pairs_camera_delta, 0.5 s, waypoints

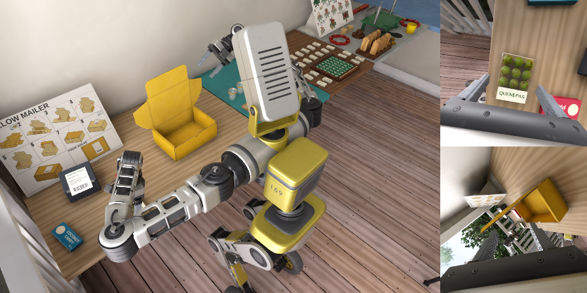R -59 -338 1334, -65 76 2, 64 53 56, 66. L -323 207 1102, -20 78 59, -59 -58 56, 98. Base. Camera 1773, -1 -69 -72

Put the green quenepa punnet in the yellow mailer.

R: position x=+0 y=+0 z=+0 | L: position x=-7 y=+15 z=+16 rotation rx=+0.0 ry=-0.5 rz=-0.5 grip=-1 | base forward=+0 left=+0 turn_left=+0.0
